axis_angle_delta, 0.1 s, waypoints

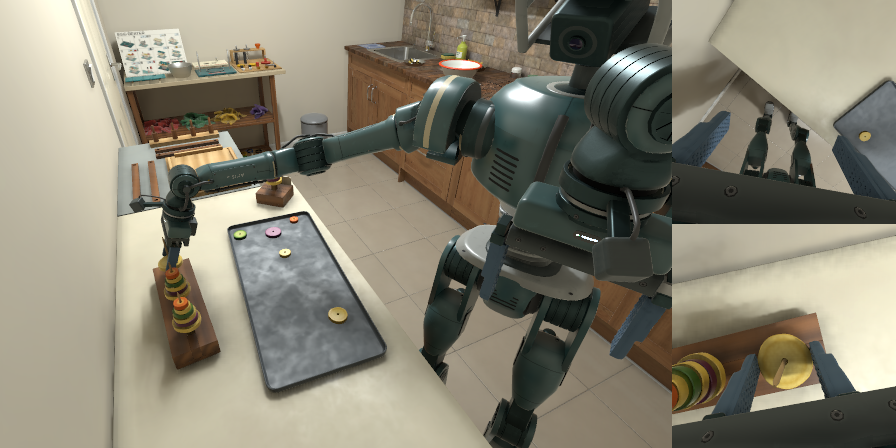R 487 -680 91, 33 -16 -93, -44 -90 0, 54. L 474 81 403, 0 0 -100, 0 -100 0, 110. Base. Camera 807 68 690, -65 -49 -57, -60 80 0

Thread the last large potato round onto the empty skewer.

right position: 0.0 0.0 -0.5; rotation: -0.52 0.37 0.77 0.5; gripper: 7.0
left position: 0.0 0.0 0.0
base: 0.0 0.0 0.0
